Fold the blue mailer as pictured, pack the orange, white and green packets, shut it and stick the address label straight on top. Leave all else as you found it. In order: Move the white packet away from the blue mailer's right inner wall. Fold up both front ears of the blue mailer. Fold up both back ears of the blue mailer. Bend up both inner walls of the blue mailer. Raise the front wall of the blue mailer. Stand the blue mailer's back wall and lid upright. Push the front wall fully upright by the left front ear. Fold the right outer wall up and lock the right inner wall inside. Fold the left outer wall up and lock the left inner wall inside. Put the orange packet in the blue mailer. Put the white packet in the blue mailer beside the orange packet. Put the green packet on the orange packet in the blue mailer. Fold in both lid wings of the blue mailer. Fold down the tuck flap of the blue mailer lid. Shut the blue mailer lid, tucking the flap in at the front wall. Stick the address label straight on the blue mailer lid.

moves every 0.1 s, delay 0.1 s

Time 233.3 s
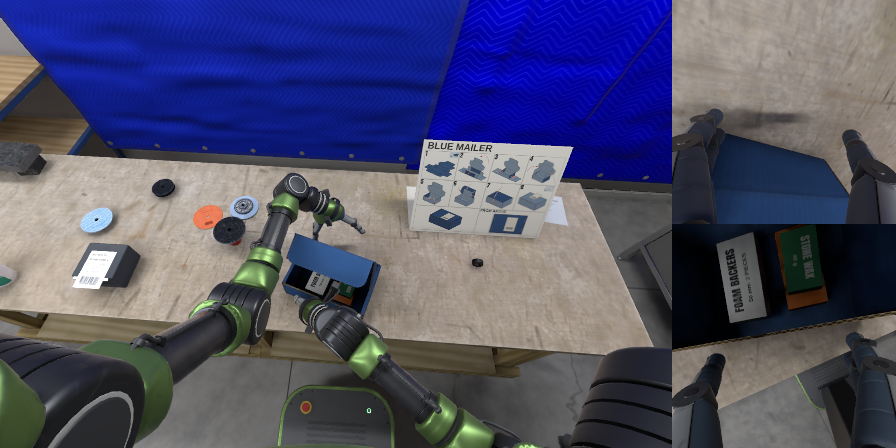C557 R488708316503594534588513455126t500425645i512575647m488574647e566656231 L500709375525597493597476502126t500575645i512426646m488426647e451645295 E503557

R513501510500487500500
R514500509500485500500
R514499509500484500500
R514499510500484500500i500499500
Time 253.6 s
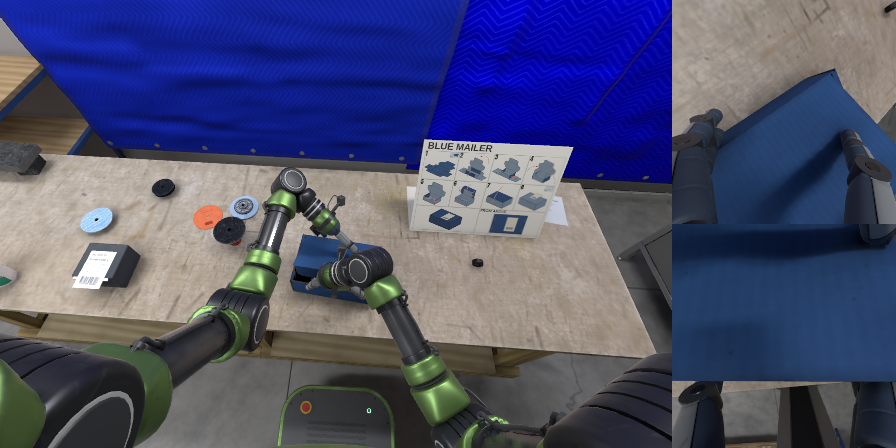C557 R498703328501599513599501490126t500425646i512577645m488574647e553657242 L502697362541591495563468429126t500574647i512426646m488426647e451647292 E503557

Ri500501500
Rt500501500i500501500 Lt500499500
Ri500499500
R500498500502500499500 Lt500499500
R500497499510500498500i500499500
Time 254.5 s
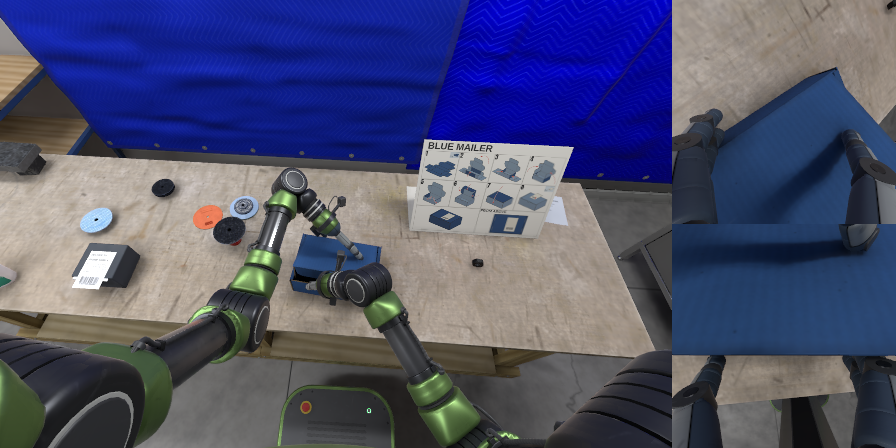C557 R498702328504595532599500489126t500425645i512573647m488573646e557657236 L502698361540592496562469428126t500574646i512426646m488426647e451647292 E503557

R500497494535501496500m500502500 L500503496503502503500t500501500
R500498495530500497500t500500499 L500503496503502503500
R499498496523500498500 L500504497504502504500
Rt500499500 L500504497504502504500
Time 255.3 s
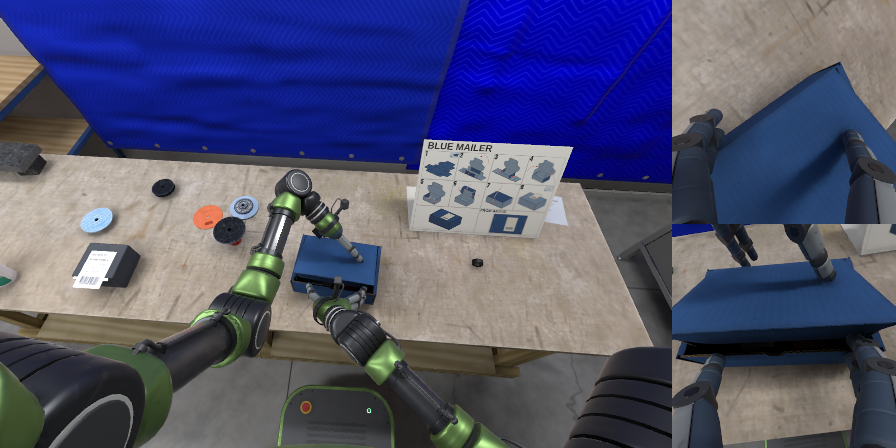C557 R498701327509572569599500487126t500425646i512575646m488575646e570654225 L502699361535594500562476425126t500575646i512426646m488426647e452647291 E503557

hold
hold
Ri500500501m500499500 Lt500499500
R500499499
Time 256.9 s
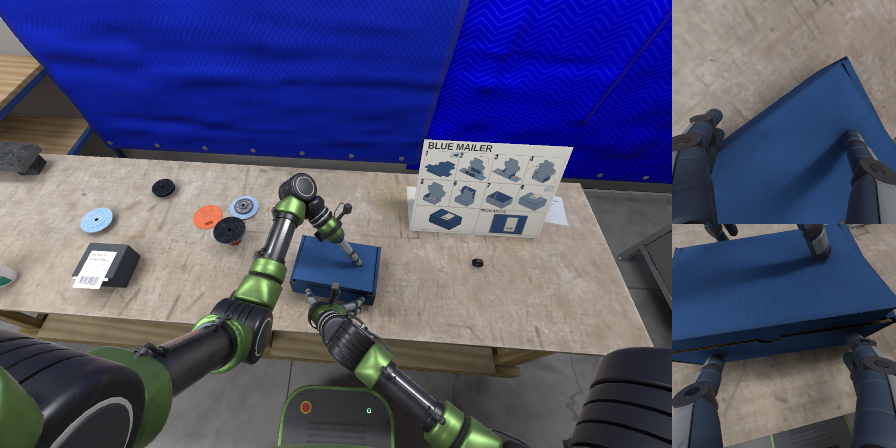C557 R497708324516576562597500475126t500424645i512574647m488574646e569655229 L502701360529595506561486422126t500575645i512426646m488426647e452649287 E503557

Rt500501500 L501505498506500505500
L501504498505500505500
hold
L500502499502500502500
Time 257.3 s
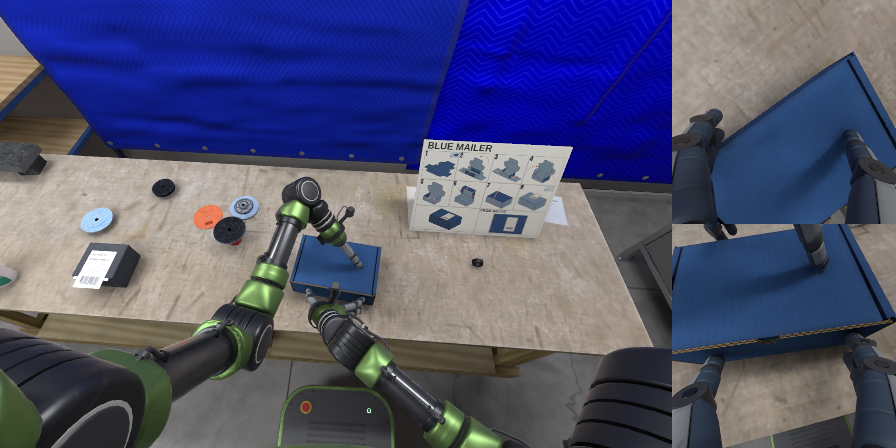C557 R497708324516576562597500475126t500424645i512574647m488574646e569655229 L502702360525596510562492422126t500575646i512426646m488426647e453650286 E503557

Rt500502501i500500499 L500500499500500499500
L499498500497501497500
L498496500494501495500
L497494501493501494500
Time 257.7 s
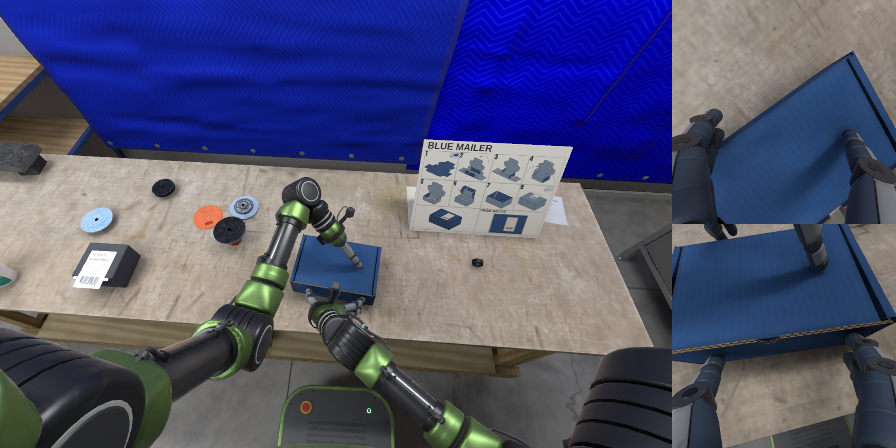C557 R497708324516576562597500475126t500425645i512574646m488574646e569655229 L502702360527596509562490422126t500574646i512426646m488426647e453650286 E503557

L498494501494501495500t500501500
Rt500500501 L499495500
Rt500499500i500500501
hold
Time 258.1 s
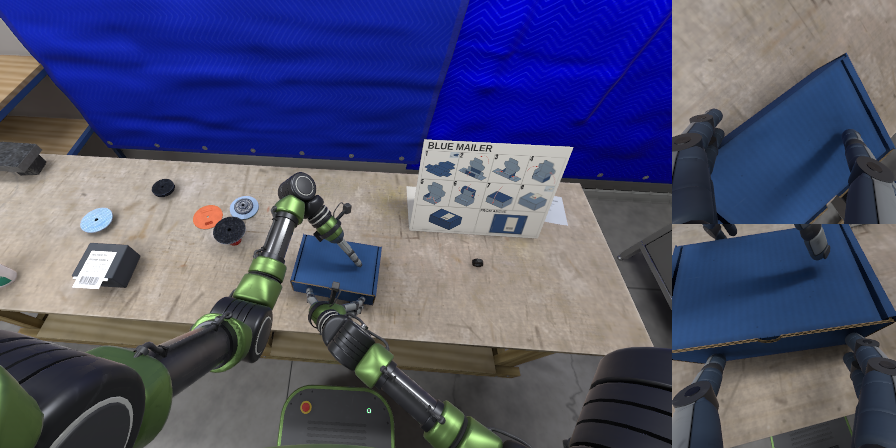C557 R497708324516576562597500475126t500425646i512574646m488574646e569655228 L502700360531595502560482422126t500575646i512426646m488426647e452648289 E503557

hold
hold
R496487482t500509500i500491500m500491500 L503478508505500497500t500492499i500509500m500508500
R493477468t500512500i500488500m500487500 L503458515512500494500t500488499i500513500m500512500
R494477468t500511499i500489499m500488500 L491455513522499490500i500512500m500511500
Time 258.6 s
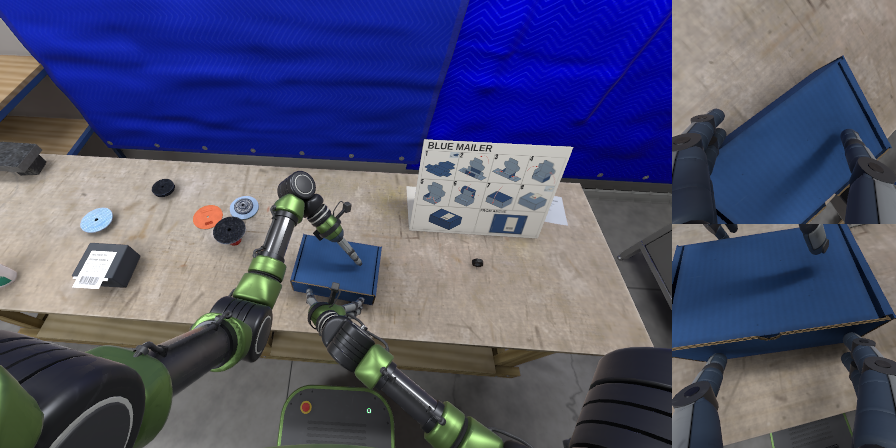C557 R496706321516576562597500475116t500432646i512566647m488566647e571654228 L503696362534594506560484421117t500568646i512434647m488433647e452648288 E503557

R497485478t500510499i500490499m500489500 L473467502529498488500t500489500i500511500m500511500
Rt500511500i500489500m500488500 L451485487530497488500t500488500i500512500m500511500
Rt500512500i500488500m500488500 L434496475529496490500t500488500i500512500m500511500
Rt500512500i500488500m500489500 L423503468526495493500t500488500i500512500m500511500
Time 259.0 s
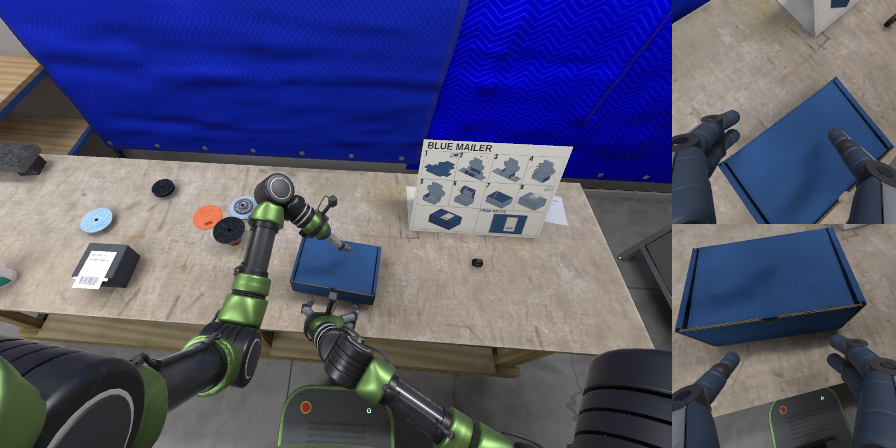C557 R495702316516576562597500475094t500443646i512555647m488553647e574654228 L494688363543585530560498420093t500556646i512446647m488445647e447653279 E503557

Rt500511500i500490500m500495500 L419506466525495495500t500488496i500512495m500511498
Rt500505500i500495500m500495500 L418508466524495498500t500488491i500512490m500511493
Rt500501500i500499500m500499500 L419508467524495499500t500487486i500513485m500512488
Rt500505500i500496500m500494500 L419508467525495501500t500488487i500511488m500512486
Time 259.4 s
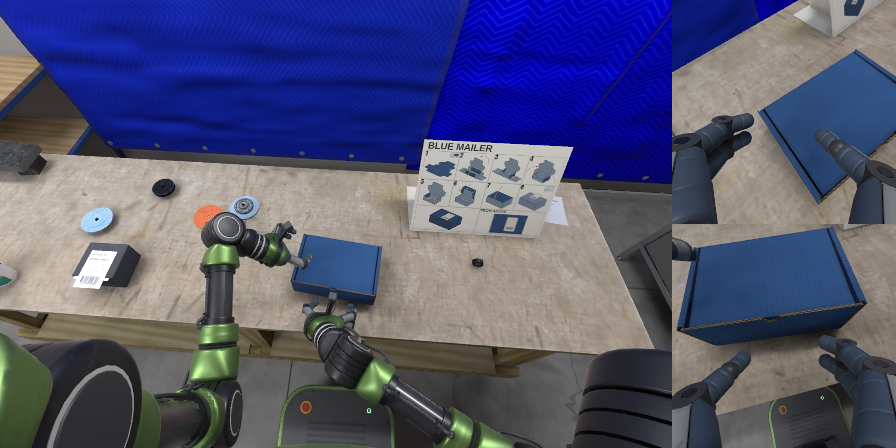C557 R495702316516576562597500475073t500454646i512545647m488545647e575654229 L466690353546569556565517426058t500539638i512465637m488461641e443657250 E503557

Rt500502500i500498500m500498500 L418508468525494503500t500489492i500510493m500511490
Rt500507500i500494500m500495500 L417509469524494505500t500489497i500510498m500511495
Rt500499500i500501500m500501500 L417509471524494507500t500494499i500505499m500509498
Ri500501500m500501500 L417510473523495509500t500495500i500504500
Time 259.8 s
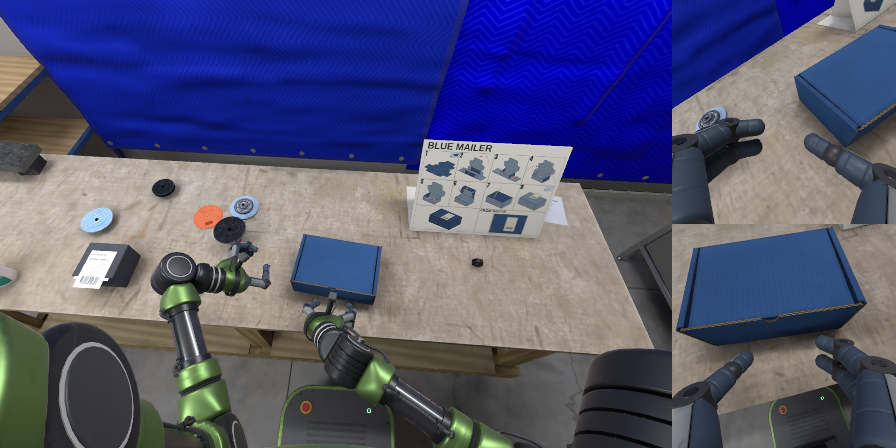C557 R495702316516576562597500475065t500459646i512541647m488542647e574654229 L441691345540553575568537437033t500526630i512476631m488475631e449657239 E503557

L417510474523495511500t500498499i500502499m500501499
L416510475522495513500t500494497i500505498m500503498
L415510476521495514500t500498499i500501500m500502500
L414510478520495516500t500495498i500503499m500504499
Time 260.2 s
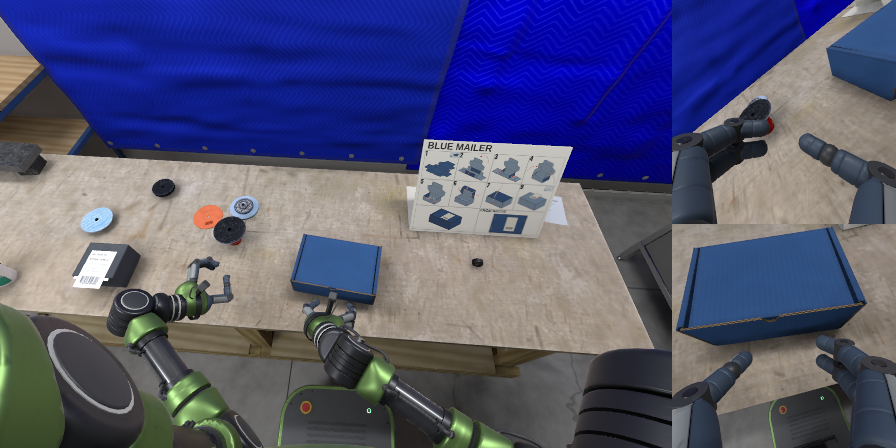C557 R495702316516576562597500475070t500456646i512543647m488543647e574654229 L415694338531537588565559452025t500521628i512479629m488478629e452657242 E503557

L413509479519496518500t500502501i500499501m500500501
L413509480517496519500t500502502
L413509482516496520500t500503502
L413509483514496521500
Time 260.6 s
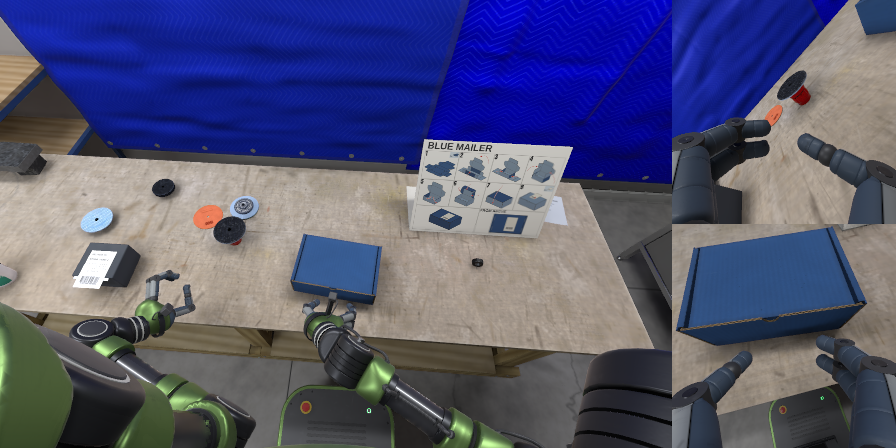C557 R495702316516576562597500475070t500456646i512543647m488543647e575654229 L392696333523524594556576467026t500522629i512479630m488479630e447657248 E503557

L413508485513496523500
L412508486511497524500
L412508487509497525500
L412508489507497525500
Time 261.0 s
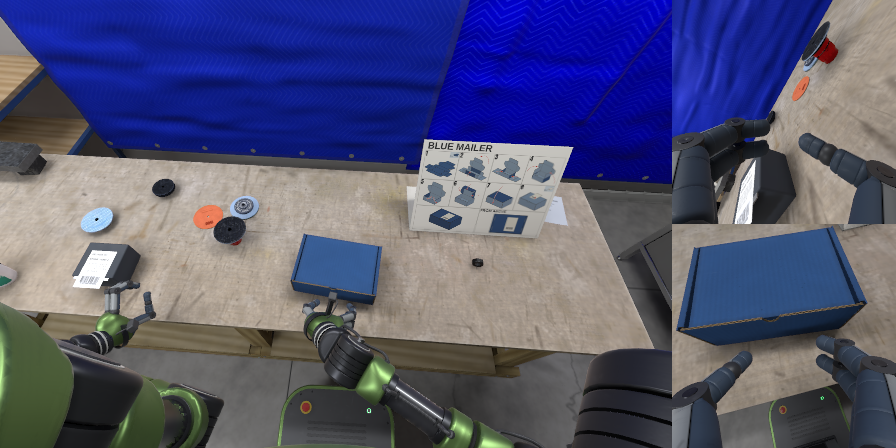C557 R495702316516576562597500475070t500456646i512543647m488543647e575654229 L361699328515514598534592482027t500523630i512478630m488478630e428656254 E503557

L413507490505497525500
L413507493503497526500
L417506495502498525500
L439504497500498519500
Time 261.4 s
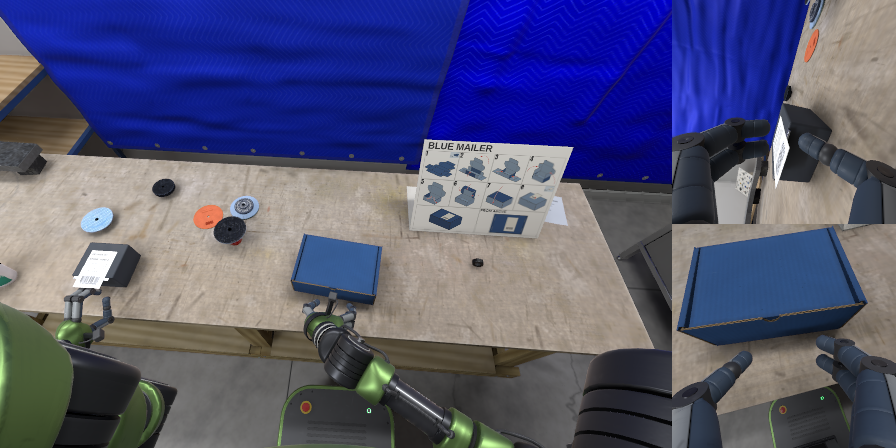C557 R495702316516576562597500475070t500456646i512543647m488543647e575654229 L334702326509511599509599488027t500523630i512478630m488478630e408650257 E503557

L465501498
L487500498499499505500
hold
hold
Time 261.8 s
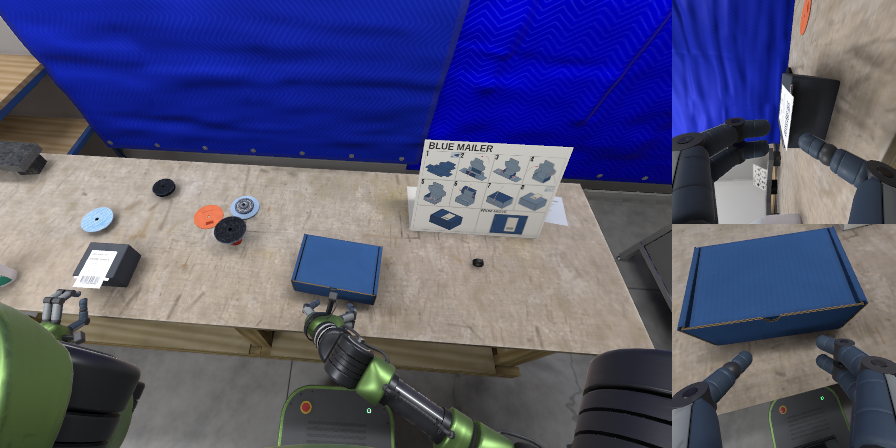C557 R496702316516576562597499475070t500456646i512543647m488543647e575654229 L326702326507512599499599488027t500523630i512478630m488478630e401647258 E503557

hold
L500502507
L500505514
L501506519
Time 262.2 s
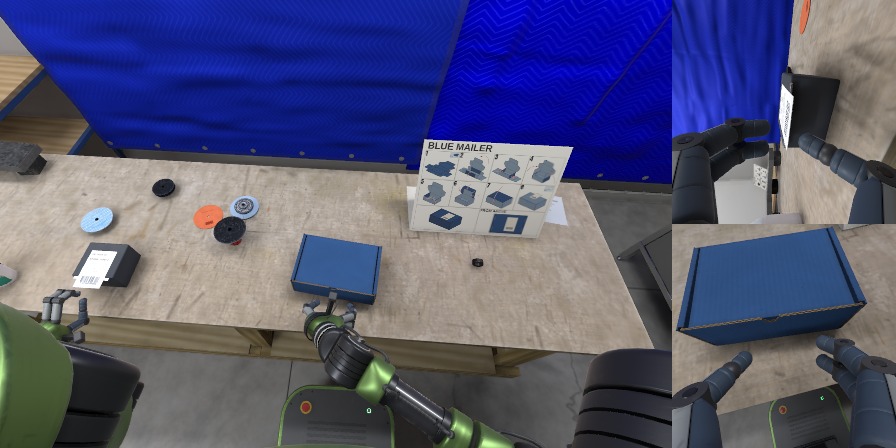C557 R495702316516576562597499475070t500456646i512543647m488543647e575654229 L325703328507512599499599488027t500523630i512478630m488478630e400647258 E503557

L501505520
L502503519
L502502517
L502501516
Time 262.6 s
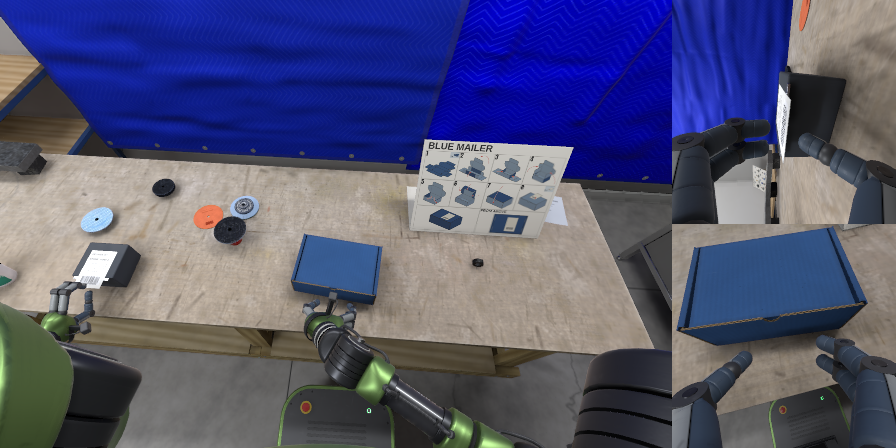C557 R495702316516576562597499475070t500456646i512543647m488543647e575654229 L325704333507512599499599488027t500523630i512478630m488478630e399646260 E503557

L502501515
L502500511
L502500506
hold
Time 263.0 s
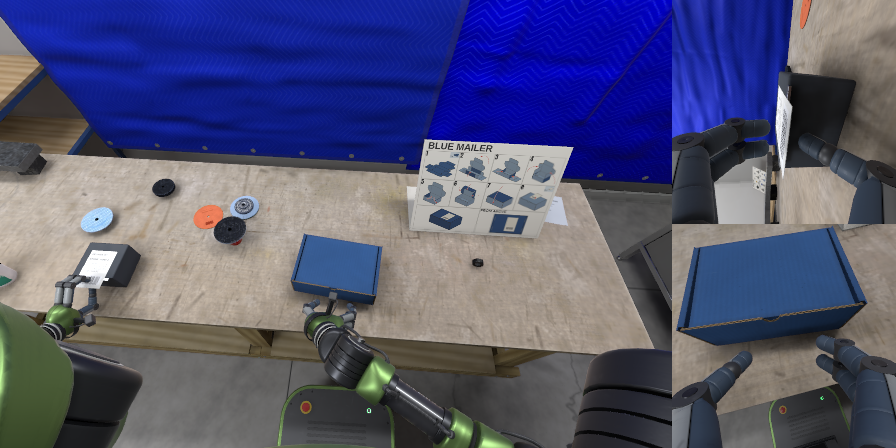C557 R495702316516576562597499475070t500456646i512543647m488543647e575654229 L326705338507512599499599488027t500523630i512478630m488478630e398645263 E503557

hold
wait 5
L502498499
hold
hold
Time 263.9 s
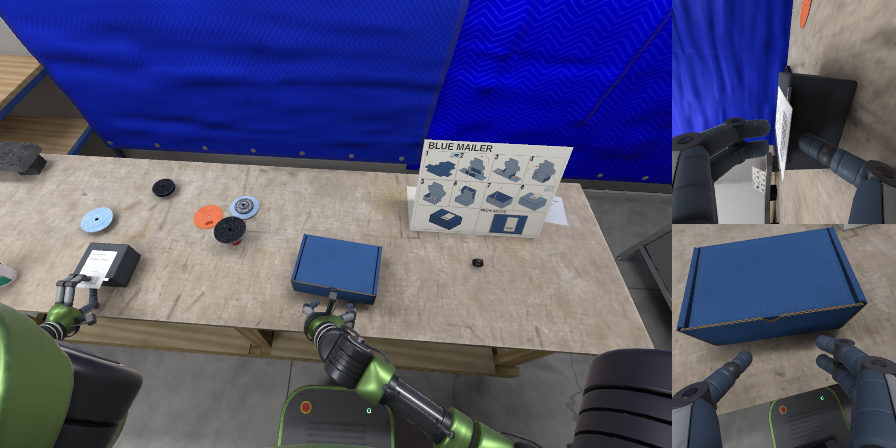C557 R495702316516576562597499475070t500456646i512543647m488543647e575654229 L326705338507512599499599488027t500523630i512478630m488478630e398645263 E503557

L501499499
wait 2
Lt500495500i500505500m500505500
hold
Lt500495500
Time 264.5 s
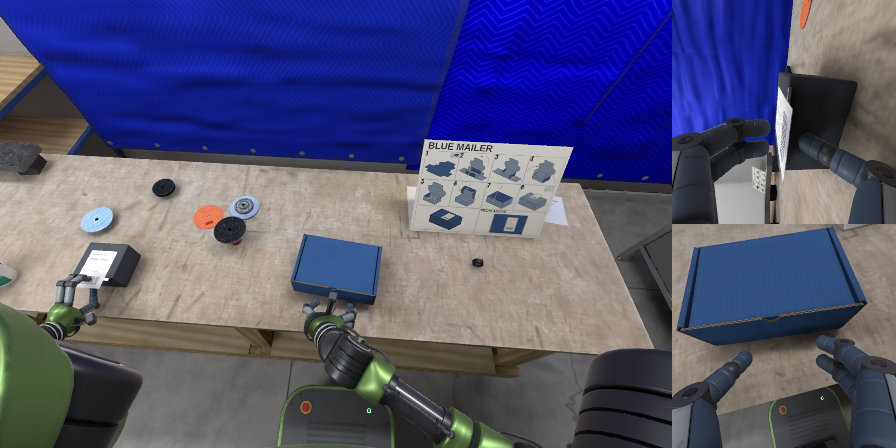C557 R495702316516576562597499475070t500456646i512543647m488543647e575654229 L326705338507512599499599488023t500521630i512480630m488480630e398645263 E503557

Lt500495500i500505500m500505500
Lt500495500i500505500m500505500
Lt500495500m500505500
Lt500495500i500505500m500505500
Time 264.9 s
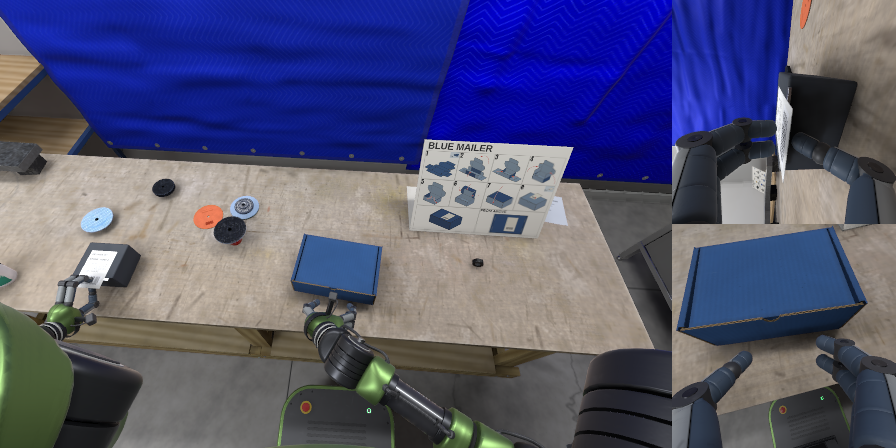C557 R495702316516576562597499475070t500456646i512543647m488543647e575654229 L326705338507512599499599488011t500515630i512486630m488486630e398645263 E503557

Lt500495500i500505500m500505500
Lt500495500i500505500m500505500
Lt500495500i500505500m500505500
Lt500495500i500505500m500505500
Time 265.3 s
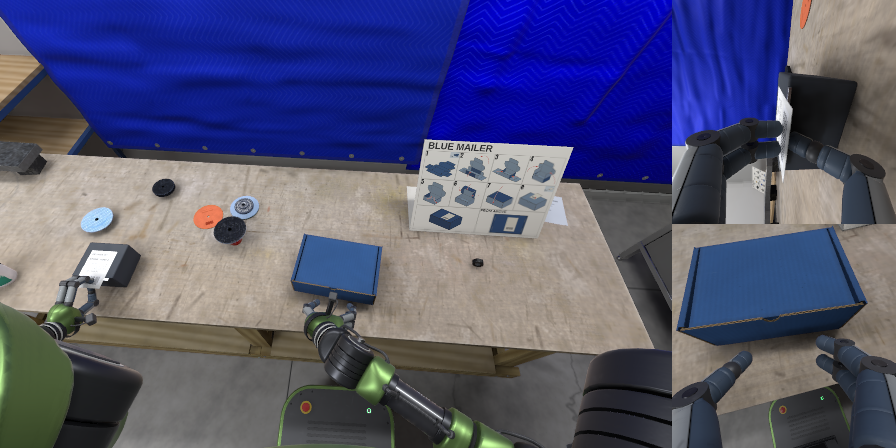C557 R495702316516576562597499475070t500456646i512543647m488543647e575654229 L326705338507512599499599488002t500510630i512491630m488491630e398645263 E503557

Lt500499499i500500499m500500499
Lt500497497i500501498m500502498
Lt500495495i500503497m500503497
Lt500495496
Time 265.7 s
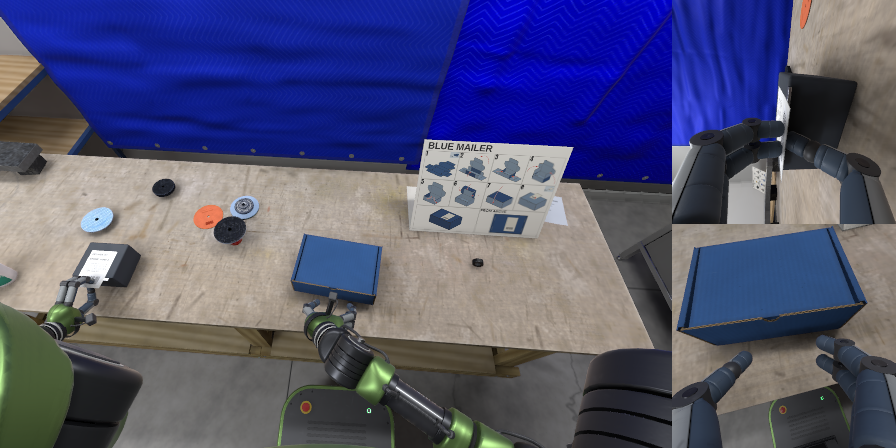C557 R495702316516576562597499475070t500456646i512543647m488543647e575654229 L326705338507512599499599488000t500508629i512492630m488492630e398645263 E503557

Lm500504498
Lt500496498
hold
hold
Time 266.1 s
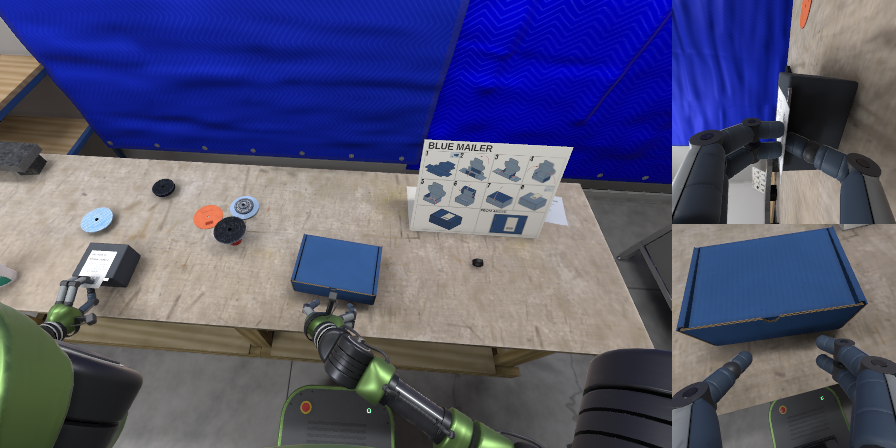C557 R495702316516576562597499475070t500456646i512543647m488543647e575654229 L326705338507512599499599488000t500507629i512493630m488493630e398645263 E503557

hold
R509486509496499502500 L501489497
R518473519493498504500 L503478495
R527463529489498506500 L512460494499500500500
R531460533488497508500 L525448493i500504499
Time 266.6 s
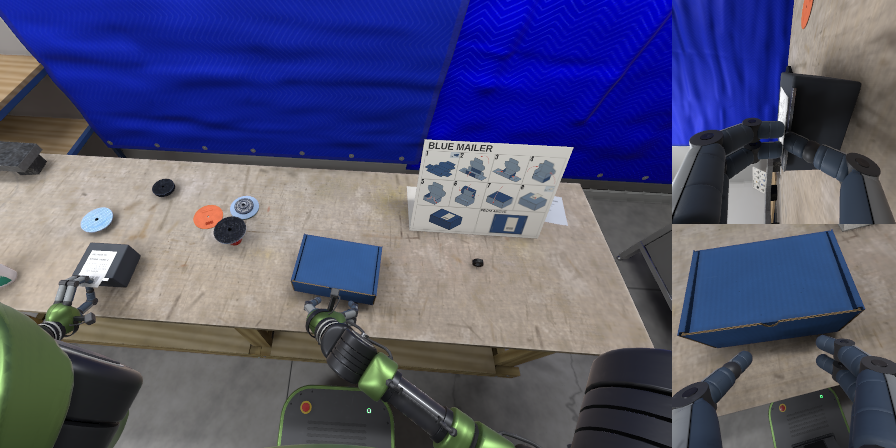C557 R497700318515579560597500476070t500456646i512543647m488543647e574654227 L326703338507512599499599488000t500507629i512493630m488493630e399646262 E503557

R533461536488497508500 L546448498497501501500
R534463537487496509500 L566457504496502501500
R535466540487496509500 L579467509495502501500
R537469541486496509500 L585474511494502501500
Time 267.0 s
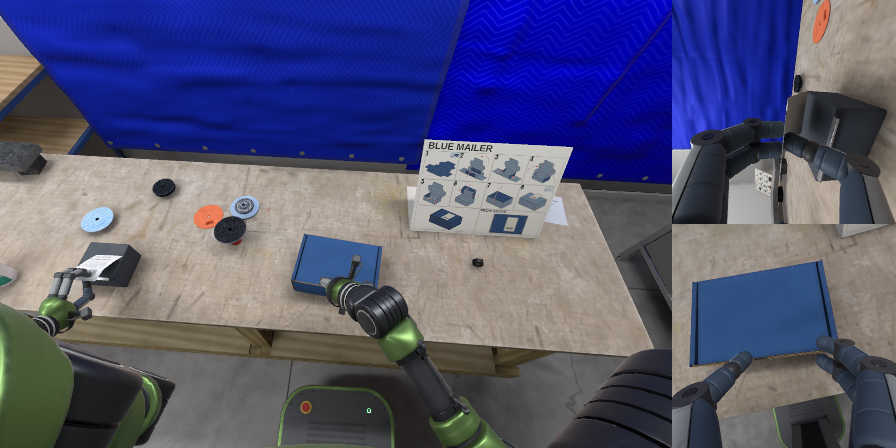C557 R507688329507587549597505478070t500456646i512543647m488543647e565655225 L336689337507516599498599484000t500507629i512493630m488493630e415653259 E503557

R539475543486496509500 L587477511494502500500
R540480544485496509500 L588479511494502500500
R541486545484496509500 L588481511495503501500
R542491545484496509500 L588482511495503501500
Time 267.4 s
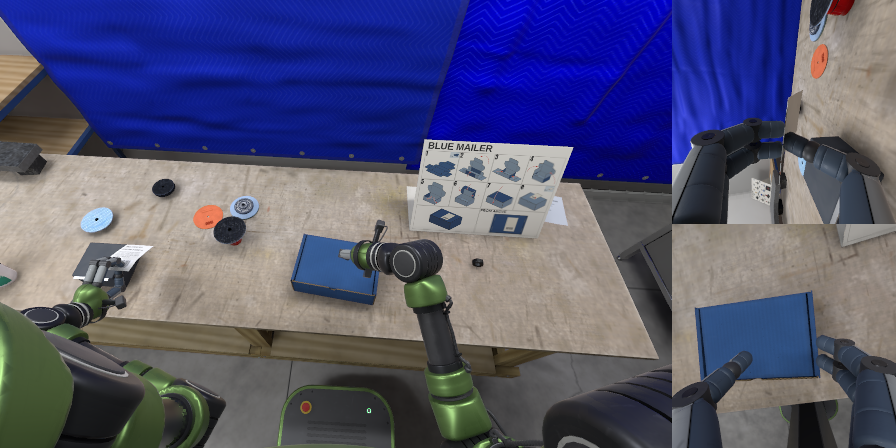C557 R519680343495594533597512481070t500456646i512543647m488543647e553657243 L365681341509524597498597476000t500507629i512493630m488493630e440657251 E503557

R543497545484496509500 L588484510495503501500
R541502543485496509500 L588485510494502501500
R530502531489497507500 L588486510494502501500
R518501517 L588487510494502501500
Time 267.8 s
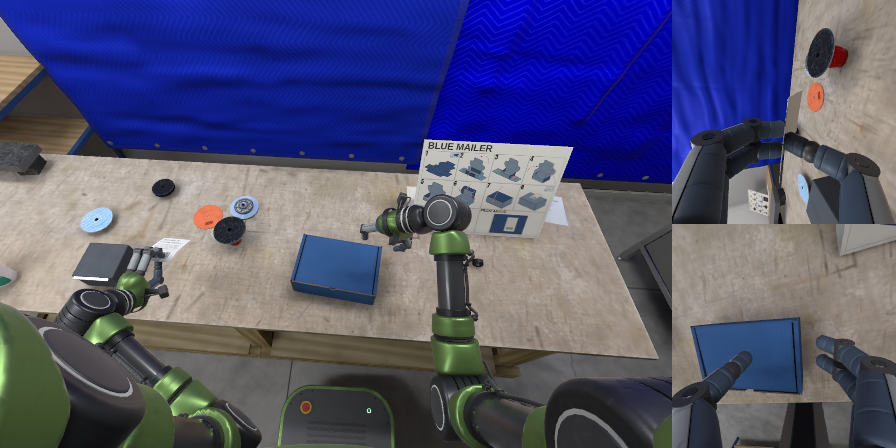C557 R531679356484597516597519483070t500456646i512543647m488543647e554655264 L392677344510530595496595470000t500507629i512493630m488493630e453656239 E503557

L587489510494503500500
R502499500499500500500 L587491509494503500500
L586493509494503500500
L587494510494502500500
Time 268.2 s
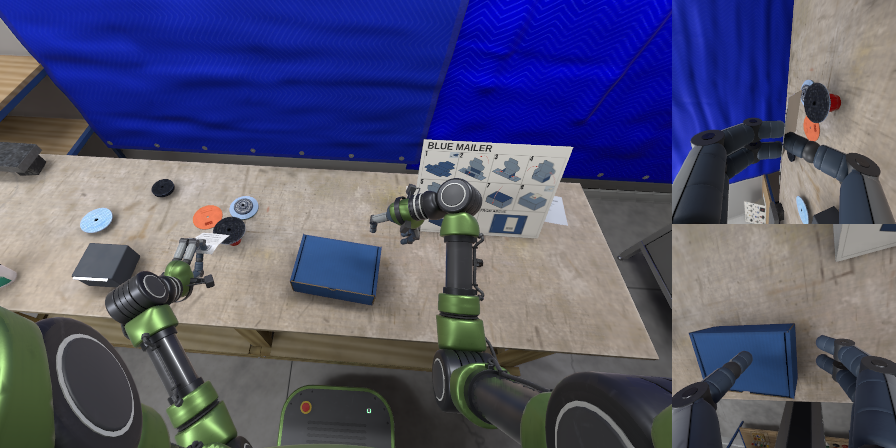C557 R534680359481597513596521483070t500456646i512543647m488543647e554654266 L416674347512536593494593464000t500507629i512493630m488493630e454654229 E503557

L587496511494502501500
L588497512494502501500
L589498512494503501500
L589499511494503500500
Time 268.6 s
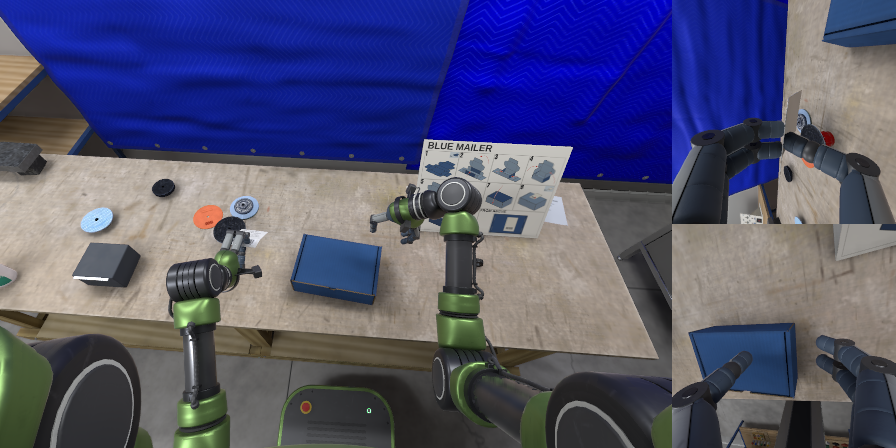C557 R534680359481598512596520483070t500456646i512543647m488543647e555654267 L443673350513543590493590458000t500507629i512493630m488493630e445654224 E503557

L589501511494503500500
L589503511494503500500
L589504511494503500500
L589505511493502500500
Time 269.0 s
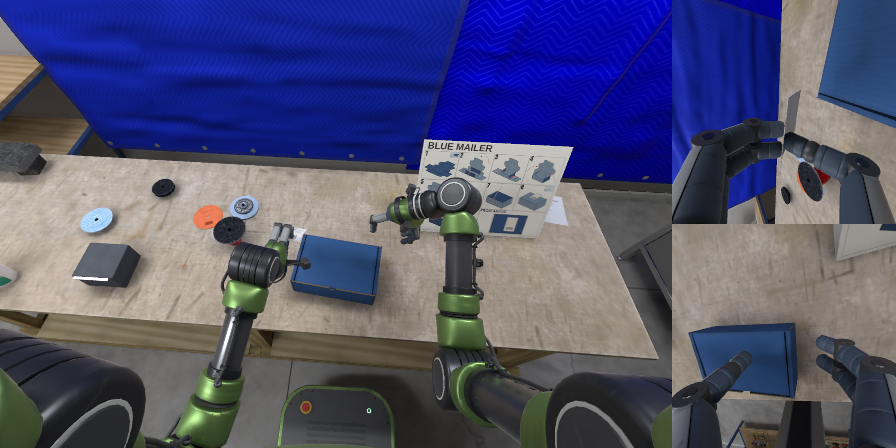C557 R534680359482598512596520483070t500456646i512543647m488543647e555654267 L473673354514549586491587452000t500507629i512493630m488493630e438657240 E503557

L588507511493502501500
L584508510494502501500
L562506506495502500500
L536503502
